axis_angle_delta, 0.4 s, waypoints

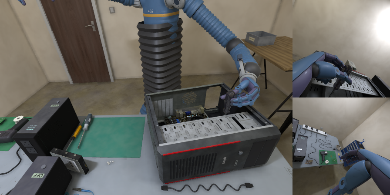R 870 12 627, 0 0 -100, 100 0 0, 116, tips 15 -27 139, 23 111 142, 6 111 142, -11 112 137. L 522 902 238, 93 -31 -22, -34 -94 -10, 29, tips 17 -22 145, 24 -66 142, 7 -65 141, -9 -36 58. Camera 1057 1096 598, -50 -67 -55, -76 64 -9

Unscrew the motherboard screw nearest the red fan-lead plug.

right position: 0.0 -0.1 0.0; rotation: 0.78 -0.12 -0.61 0.1
left position: 0.0 -0.2 -0.4; rotation: 0.01 0.00 1.00 11.4; gripper: 1.3; thumb: -0.2 -2.2 -0.1; index: -0.2 1.4 -0.5; middle: -0.1 1.2 -0.5; ring: 0.0 0.0 0.0
